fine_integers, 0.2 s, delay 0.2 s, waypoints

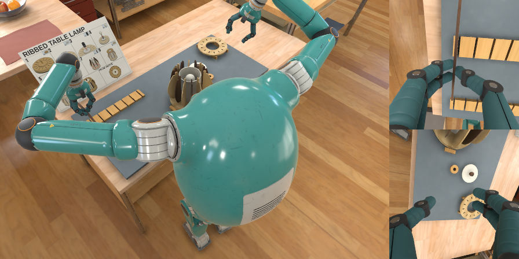R 429 -333 297, 26 22 -94, 81 48 33, 59, tips 0 -39 146, 12 38 147, -12 37 147. L 474 374 134, -2 7 -100, 26 -96 -7, 0, tips 0 8 145, 12 -7 147, -12 -8 146. Base. Camera -335 337 953, 50 -31 -81, -50 -87 2
42913,-33255,29667,14707,26003,4927,5940,0,-3884,14582,1152,3785,14701,-1151,3746,14666,47438,37432,13362,-30468,-4103,146,0,0,828,14528,1151,-727,14692,-1152,-775,14640,0,0,0

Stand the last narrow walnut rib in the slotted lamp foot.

42824,-33316,29630,14723,25977,5010,5980,0,-3907,14582,1151,3813,14702,-1152,3776,14667,47348,37399,13460,-30448,-4223,118,56,0,-441,13888,1151,365,14170,-1152,220,14177,-1833,-2945,726
